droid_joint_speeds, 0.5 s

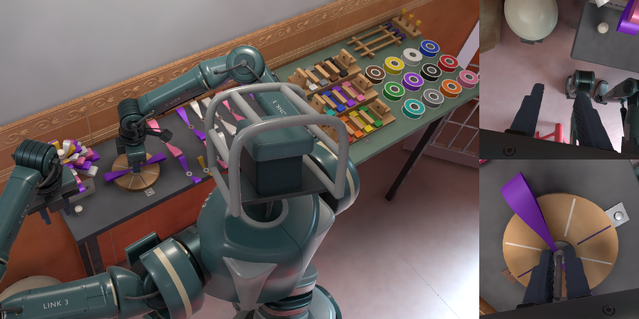R joints 116 -3 -125 82 -55 62 0, 449 49 814, 0 0 -100, -93 37 0, 13. L joints 131 73 -109 123 -69 100 -133, 340 305 949, 1 0 -100, -6 -100 0, 35. Torso joints 254. Base. Camera -297 422 1943, 42 -44 -79, -61 -78 11

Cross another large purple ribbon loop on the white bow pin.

[0.00, 0.00, 0.00, 0.00, 0.00, 0.00, 0.00, 0.83, 0.00, 0.00, 0.00, 0.00, 0.00, 0.00, 0.00, 0.68, 0.000, 0.000, 0.000, 0.000]
